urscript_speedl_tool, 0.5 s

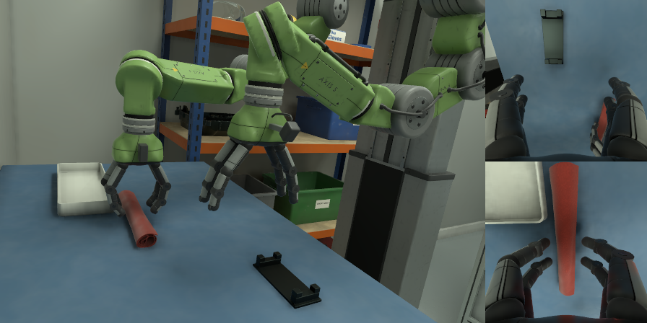R -185 272 651, 0 100 1, 88 -1 47, 48, tips 18 -32 147, 18 32 147, -18 32 147, -18 -32 147. L 35 187 541, 0 100 0, -88 0 -47, 126, tips 18 74 146, 18 -74 147, -18 -74 147, -18 74 147. Base. Camera 308, 3 24 97, 99 -11 0

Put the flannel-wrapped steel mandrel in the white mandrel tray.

speedl(in_tool([0.000, 0.000, 0.037, 0.00, 0.00, 0.00]), a=5) # right
rq_move(158) # right
set_thumb([0.000, 0.000, 0.000]) # right
set_index([0.000, 0.000, 0.000]) # right
set_middle([0.000, 0.000, 0.000]) # right
set_ring([0.000, 0.000, 0.000]) # right
speedl(in_tool([0.000, 0.000, 0.000, 0.00, 0.00, 0.00]), a=5) # left
rq_move(0) # left
set_thumb([0.000, 0.000, 0.000]) # left
set_index([0.000, 0.000, 0.000]) # left
set_middle([0.000, 0.000, 0.000]) # left
set_ring([0.000, 0.000, 0.000]) # left
set_base([0.000, 0.000, 0.000])
